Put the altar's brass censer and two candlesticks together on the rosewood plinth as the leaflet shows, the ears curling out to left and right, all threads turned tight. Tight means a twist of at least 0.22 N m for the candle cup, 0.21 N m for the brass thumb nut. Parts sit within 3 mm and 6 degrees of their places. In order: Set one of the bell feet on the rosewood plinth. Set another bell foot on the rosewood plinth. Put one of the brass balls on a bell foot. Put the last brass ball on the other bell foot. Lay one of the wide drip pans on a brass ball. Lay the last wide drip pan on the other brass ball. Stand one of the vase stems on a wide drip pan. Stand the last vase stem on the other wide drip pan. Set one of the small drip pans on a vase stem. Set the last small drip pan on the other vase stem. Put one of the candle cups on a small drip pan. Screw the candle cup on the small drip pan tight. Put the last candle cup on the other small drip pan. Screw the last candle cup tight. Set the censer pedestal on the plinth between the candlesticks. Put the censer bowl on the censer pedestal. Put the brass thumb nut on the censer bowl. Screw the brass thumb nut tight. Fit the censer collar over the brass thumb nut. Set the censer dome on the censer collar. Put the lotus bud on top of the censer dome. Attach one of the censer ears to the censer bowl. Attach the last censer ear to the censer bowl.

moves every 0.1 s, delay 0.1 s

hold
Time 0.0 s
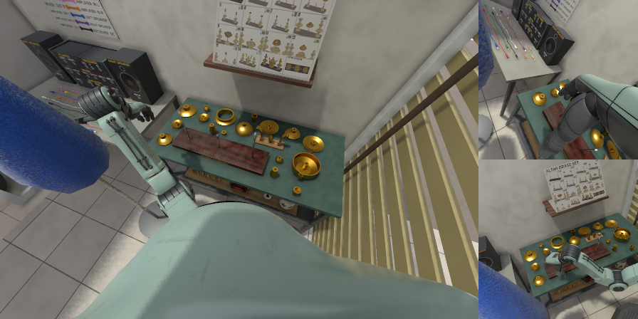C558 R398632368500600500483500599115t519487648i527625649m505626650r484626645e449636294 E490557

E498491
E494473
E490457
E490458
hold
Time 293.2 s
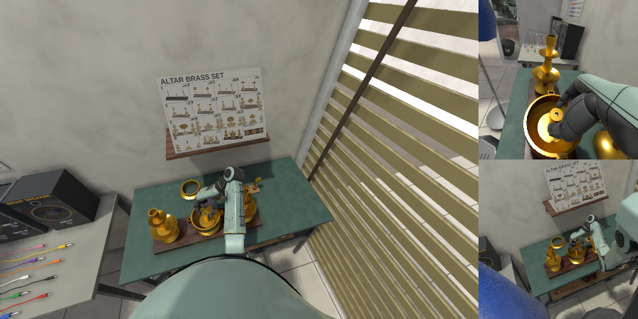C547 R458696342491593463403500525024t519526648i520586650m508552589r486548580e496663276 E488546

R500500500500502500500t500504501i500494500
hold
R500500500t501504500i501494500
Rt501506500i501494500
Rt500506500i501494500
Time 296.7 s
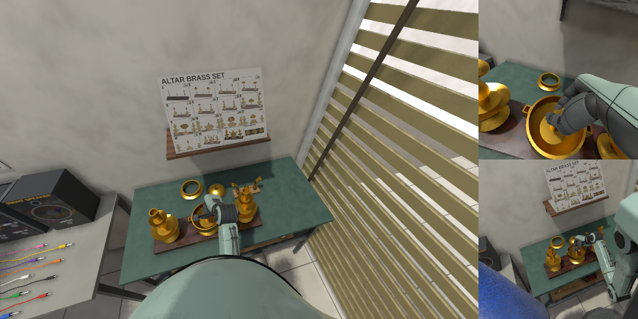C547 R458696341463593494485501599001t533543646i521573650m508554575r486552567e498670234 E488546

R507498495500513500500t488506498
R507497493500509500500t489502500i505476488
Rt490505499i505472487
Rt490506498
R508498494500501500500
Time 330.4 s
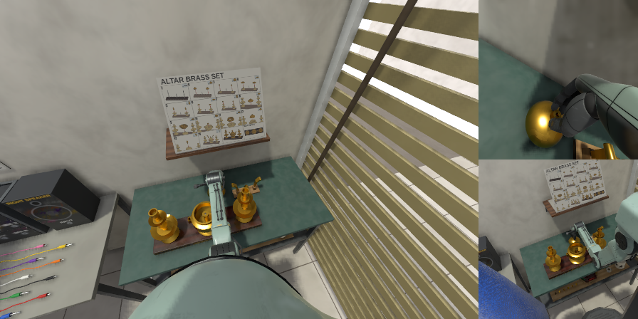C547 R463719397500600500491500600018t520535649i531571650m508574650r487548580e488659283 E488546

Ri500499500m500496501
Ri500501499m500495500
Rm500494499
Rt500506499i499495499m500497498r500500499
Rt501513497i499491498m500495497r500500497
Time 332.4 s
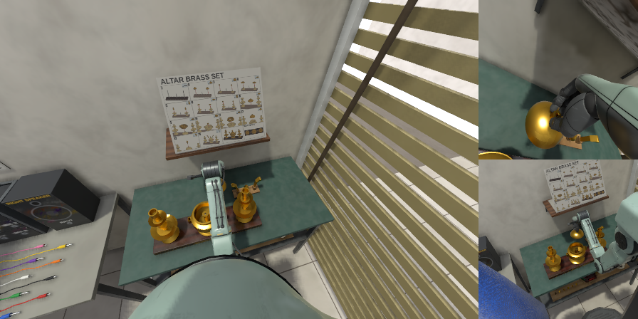C547 R467680380500600501496499600011t520537648i532566650m508569650r487551567e489663275 E488546

R495460463499502500500
R491472457
R487485452498499499500
R485500451498497499500
R486509454498495500500
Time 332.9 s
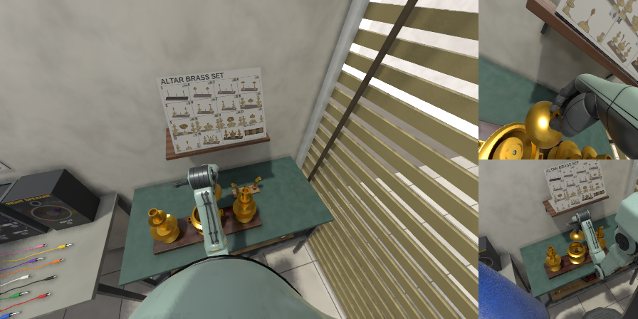C547 R463665358500600502497498600011t520537648i532566650m508569650r487551567e488665268 E488546

R489515462499495500500
R492515472499497500500
R495512483499498501500
R497508491
R499504496499499500500
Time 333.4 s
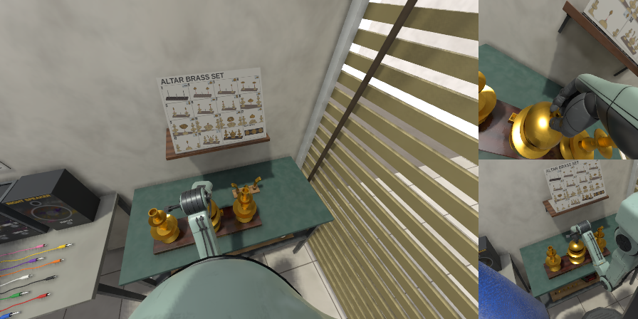C547 R458672342500600501491499600011t520537648i532566650m508569650r487551567e492669251 E488546

hold
hold
hold
Rt503522493i496488495m499490496r500501500
hold
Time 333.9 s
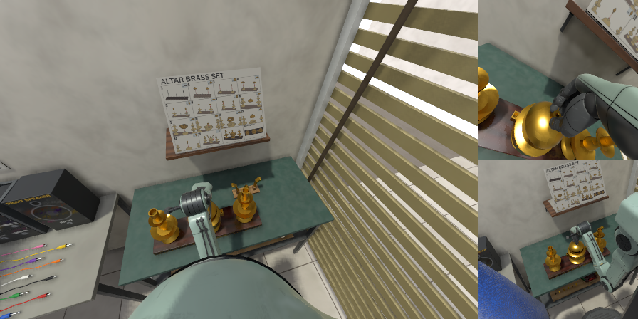C547 R458674341500600500490500600011t520537648i532566650m508569650r487551567e492669249 E488546

hold
R500499500
R499501500
R499503500
R499503500
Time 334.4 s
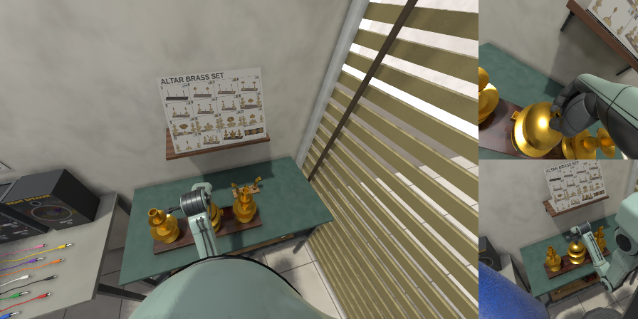C547 R458674341500600500490500600011t520537648i531567650m507568650r487552567e492669249 E488546

R500503500
R500503500
R500502500
R500502499
R500503499
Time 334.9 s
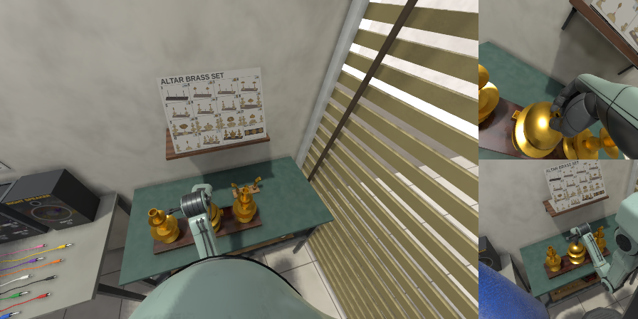C547 R458677341500600500490500600011t520537648i531567650m507568650r487552567e493669248 E488546

R500503499
R500501500
hold
hold
R500501500t502517495i498490496m500494497
Rt501506499i499497499m500498499
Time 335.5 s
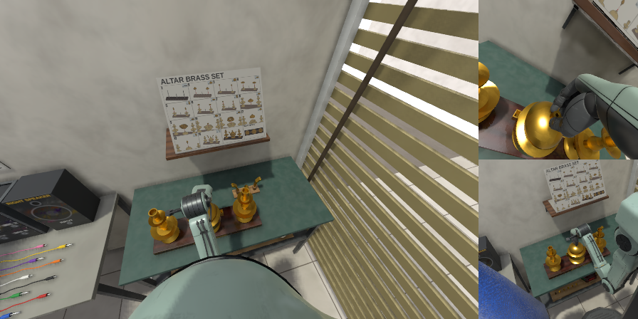C547 R458678341500600500490500600011t520537648i530567650m507568650r487552567e493669247 E488546

Rt500499500i500501500m500501500
hold
Ri500501500m500501500
Rt500500499i500501500m500501500
Rt500498500i500503500m500503500
Rt500494500i500509500m500509500r500499503
Rt500491500i500515499m500513499r500499506
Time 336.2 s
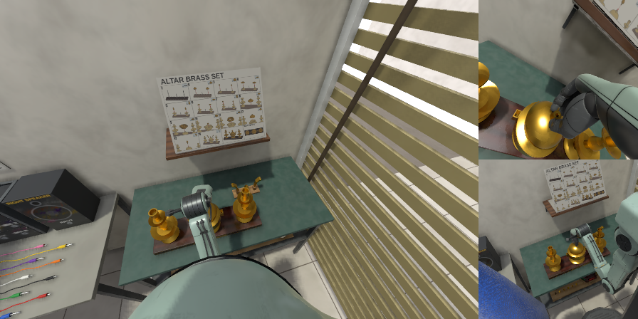C547 R457678341500600500490500600017t519534648i531570650m507571650r487552567e493670247 E488546

Rt500494500i500511500m501510500r500499506
Rt500498500m501504500r500499507
Rt500502500r500499506
Rt500503500r500498505
hold
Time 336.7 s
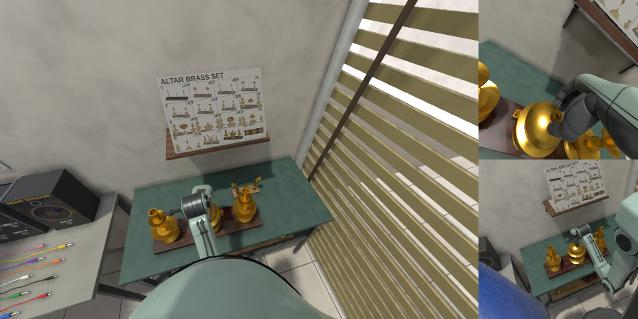C547 R457678341500600500490500600036t519527649i531583650m508583650r487550577e493670247 E488546

R500499500
R500493500
R500487500
R500484500
R500485500
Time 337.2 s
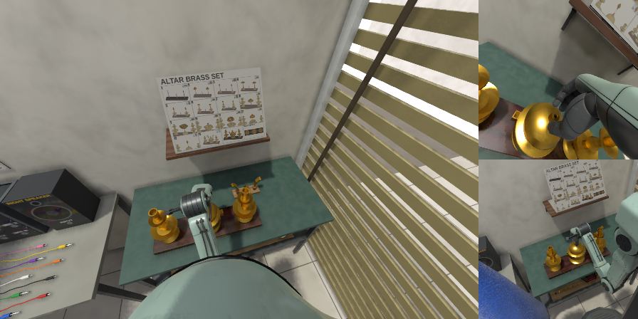C547 R458675341500600500490500600034t519530649i531583650m508583650r487548579e493669248 E488546

R500491500
hold
hold
hold
Rt500495501i499506501m499496497
Rt500483503i497520503m498480484
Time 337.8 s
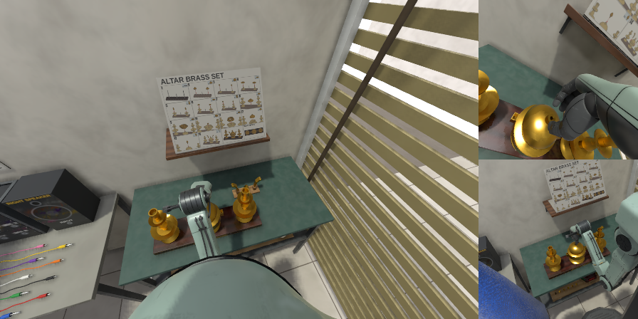C547 R458671341500600500490500600034t519530649i531583650m508583650r487548579e491669251 E488546

Rt500472502i494529502m499472463
Rt500465498i492530498m500477451
Rt500473496i493522495m501490460
Ri495513496m501497481
Ri497506498m501499493
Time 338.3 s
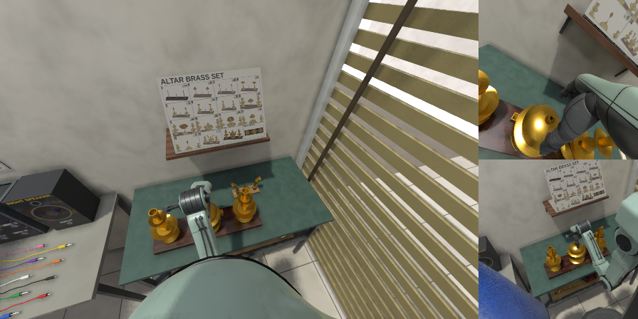C547 R458671341500600500490500600078t519490648i522622649m507552595r487548579e491669251 E488546

Rm501500496
R501499500t500501501i499493502m500501497
R503493503500498500500t500505501i500489502
R506486507500496500500t500508501i500490501
R514482516500494500500t500511501i500491500
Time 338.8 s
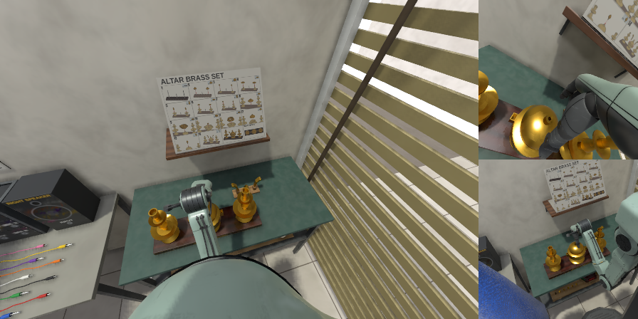C547 R458669342500600500488500599076t519489648i519616650m508552590r487548579e491669252 E488546

R522481525500492500500t501510501i500492500
R529485532500493500500t500507499i500490500
R532491536500494500500t500505499i500490500
R533498538500495500500t500507500i500489500
R532505538500496500500t500510500i500489500
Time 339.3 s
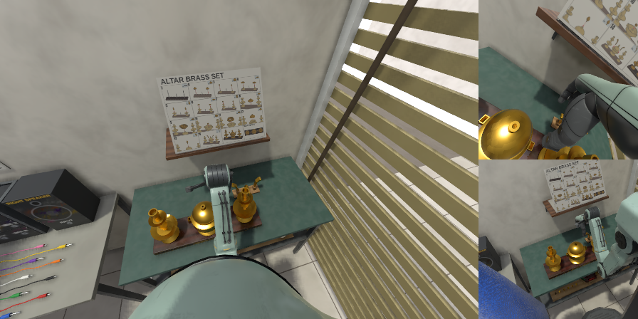C547 R472662358500600500475500597055t519503649i520602650m508552590r487548579e492665268 E488546

R531512537501496500500t500510500i500496500
R531518536501495500500t500509500i500496500
R529524534501494499500t500509500i500497500
R528528532501493499500t500501500i500495500
R526532530501491500500t500508499i501488498m500500497r500500498
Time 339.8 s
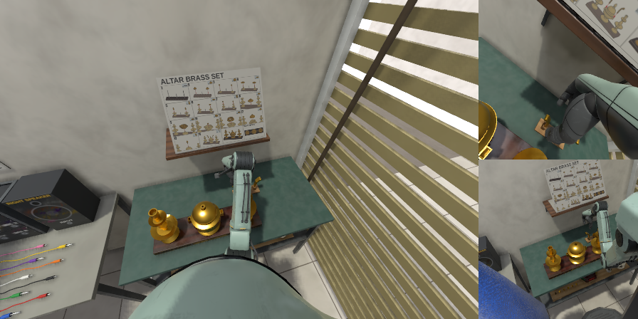C547 R489671378500600499465501594036t519517649i520592650m508552590r487548579e499661280 E488546

R525534528501489500500t500501500i500500499m500501500r500500501
R525536526501487500500i500501500m500500501r500500501
R524537524502486500500t501500500i499506501
R521536522502485500500t500501500
R519533519501485500500
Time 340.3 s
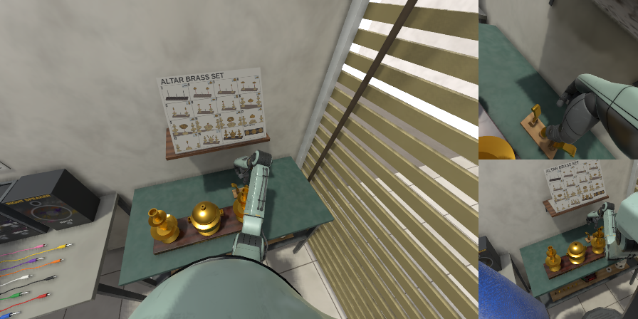C547 R504690393499600499444500583033t520520649i520591650m508552590r487548580e507656289 E488546

R517530516501486499500
R514527514501486499500
R512525512501487500500
R510522510501488500500
R508519506501489500500
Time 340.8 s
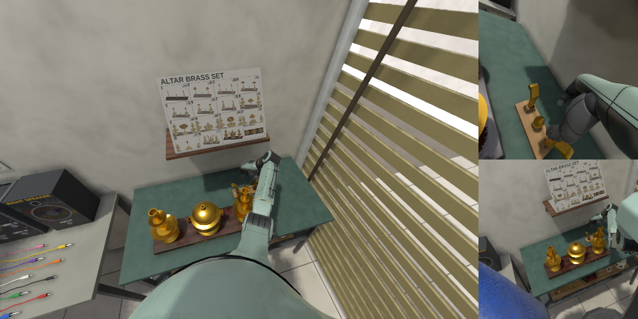C547 R512705401500600499424500565032t520520649i520591650m508552590r487548580e515646302 E488546

R504512503501493500500
R501506500500496499500
hold
hold
hold
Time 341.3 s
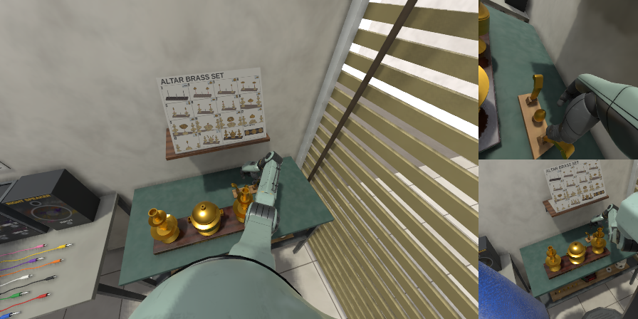C547 R514710402500600500417500556032t520520649i520591650m508552590r487548580e518639308 E488546

hold
hold
R497508497t500503500i500497500
R495515494t500506500i500495500
R494518492i500495500
R494517493501500501500t500505500i500495500
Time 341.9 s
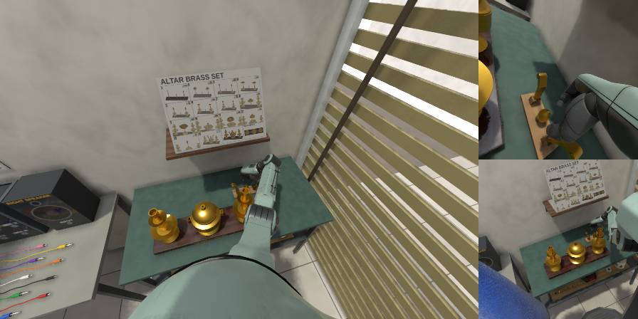C547 R512714401500600500418500557027t520524649i520588650m508552590r487548580e517641307 E488546

R495515494t500504500i500495500
R497512494500500500500t500504500i500495500
R498508496t500505500i501495500
R498505497t500505500i501494500
R499502499t500505500i501495500
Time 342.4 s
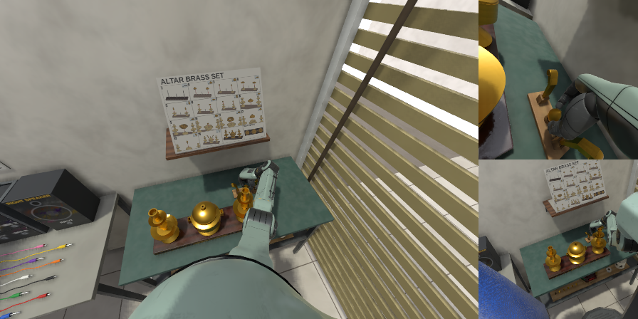C547 R510721398500600500418500557017t520530649i520581650m508552590r487548580e516643305 E488546

Rt499500500i500495500
Rt500505499i500496499m500500499r500500499
Rt501510497i501492497m500500496r500500497
Rt501515496i501488496r500500496
R500500500m500500496
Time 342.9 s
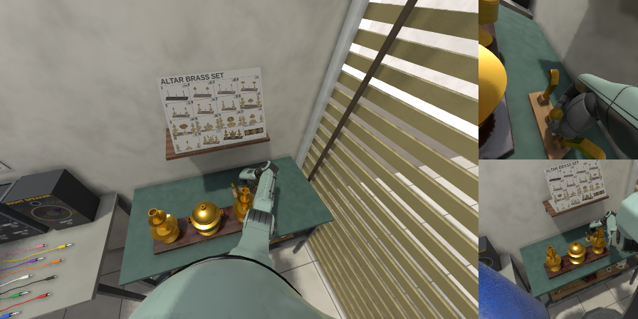C547 R510722398500600500418500557014t520533649i521579650m508552587r487548578e516643304 E488546

Ri502488497m500500496r500500496
Rm500500496
R500498500m500500496r500500497
R500491500m500500496r500501497
R500482500
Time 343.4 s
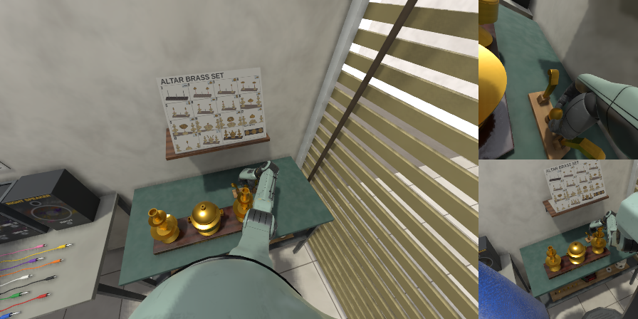C547 R510721398500600500418500557013t519533648i521578650m508553581r487548573e516643304 E488546

R500474498500501500500m500500497r500501497
R500468495500503500500m500501497r500501497
R500464491500504500500
R500462487499504500500
R498461484499505500500m500501499r500502499
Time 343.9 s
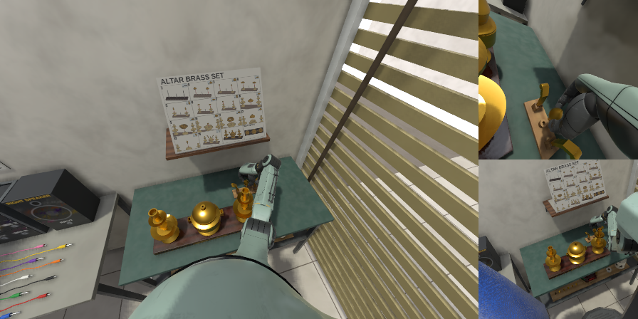C547 R510704395500600501420499560013t519533648i521579650m508554577r487550568e514649298 E488546

R495459482500506500500
R491458480499507501500
R487458478499508501500
R482460476499509500500
R477462475499510500500
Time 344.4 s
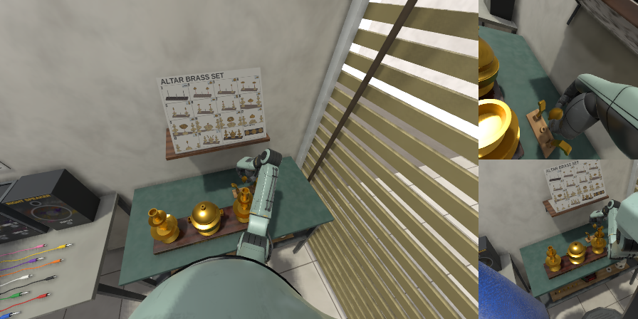C547 R506681384500600502429499571014t519533648i521579650m508554576r487552568e511655289 E488546

R472465473499511500500
R468469471499511501500
R465473470499511501500
R463479469499512500500
R461484468499512500500t502512497
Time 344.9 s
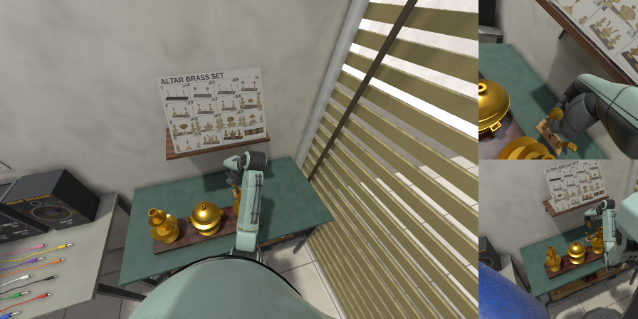C547 R489664368500600502446499584014t519533648i521579650m508554576r487552568e503661280 E488546

R459490467499511500500
R459494467499510501500
R460500466499509501500
R462504467499508500500
R468508471499507500500
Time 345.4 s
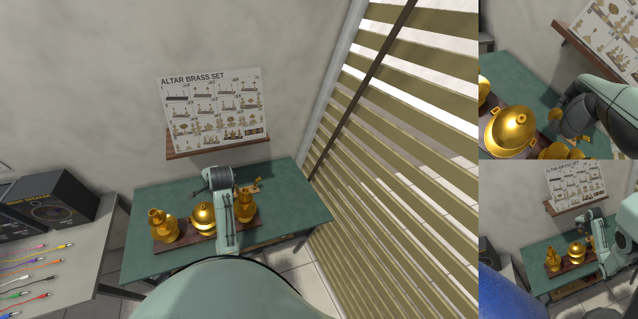C547 R467661350500600501465499594014t520533648i521579650m508554576r487552568e493666266 E488546

R476509478499506501500
R485508486500504501500
R493506493500502500500
R498503498
R500501500
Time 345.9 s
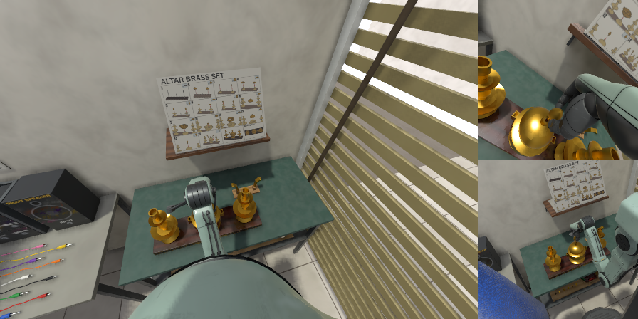C547 R458665341500600501473499596014t520533648i521579650m508554576r487552568e491668255 E488546

hold
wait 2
R500500500
R500502500499501501500
R500503500
R501503500500500501500
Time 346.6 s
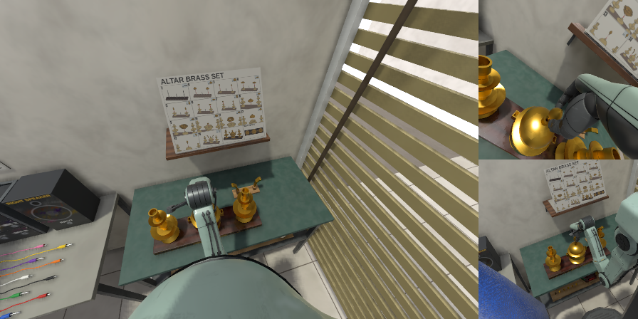C547 R458666341500600500473500596014t520533648i521579650m508554576r487552568e491668255 E488546

R501504499
R501504499
R500504500
R500505500
R500505500
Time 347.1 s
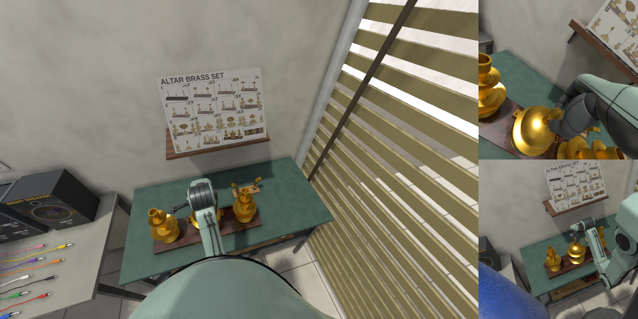C547 R458668341499600500473500596014t520533648i521579650m508554576r487552568e492669253 E488546

R500505500
R500504499
R500504499
R500504500
R500504500
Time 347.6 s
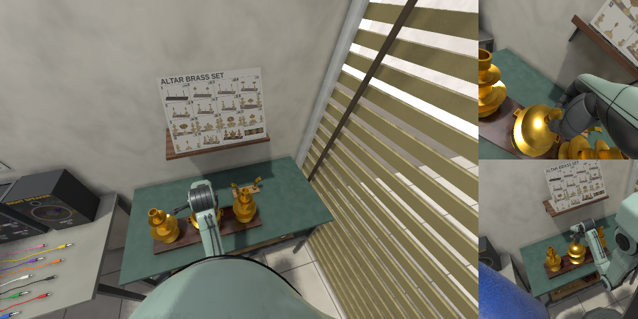C547 R458671341499600500473500596014t520534648i521579650m508554576r487552568e493669251 E488546

R500504500
hold
hold
R500500499t501511497i501489497
R500501499t500505499i500495499
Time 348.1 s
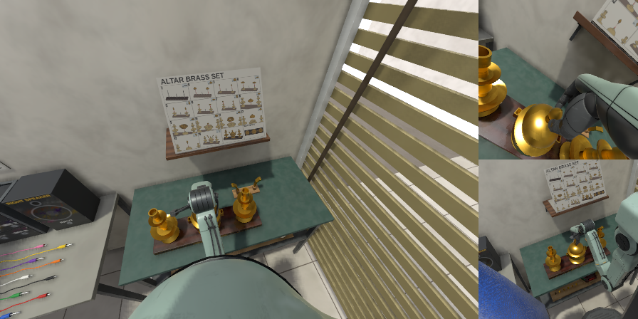C547 R458672341499600500473500596014t520533648i521579650m508554576r487552568e493669250 E488546

Rt500499500i501500500
R500500500499500500500i500501500
Rt500499500
R500499500t500499500i500501500
R500492500t500498500i500502500
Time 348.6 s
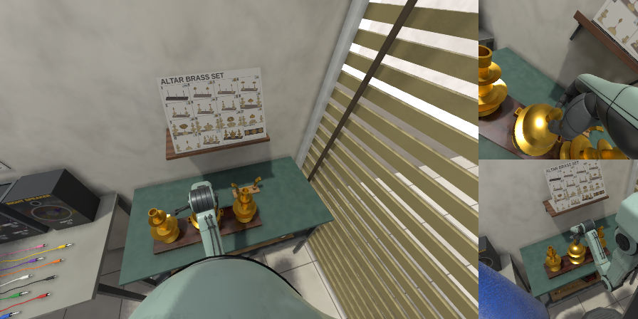C547 R458672341499600499473500596017t520532649i521580650m508554576r487552568e493669250 E488546

R501482500t500494500i499506500m500499502r500499502
R502474501m500499506r500498506
R504471504m500500507r500499506
R515476514500499500500m500500507r500499507
R527483524501498500500m500500507r500499506
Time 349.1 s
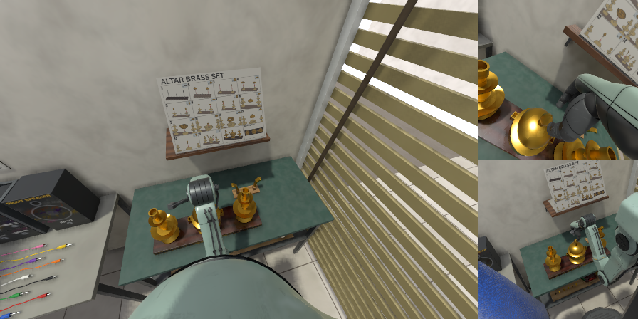C547 R460661342498600500473500596025t520526649i520587650m508554582r487550573e491668258 E488546

R535494531500498500500m500498505r500498505
R539503535500498500500m500499504
R539510536501499500500
R537514536r500500501
R536517536
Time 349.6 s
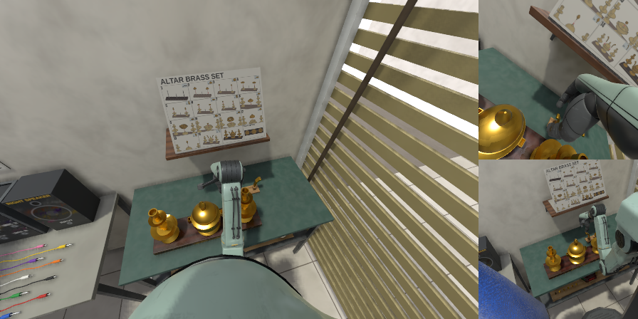C547 R479661360498600500470499595025t520525649i520587650m508552589r487548579e495665271 E488546

R535519535502501499500
R535522534
R535524533
R535525532502501500500
R534527532
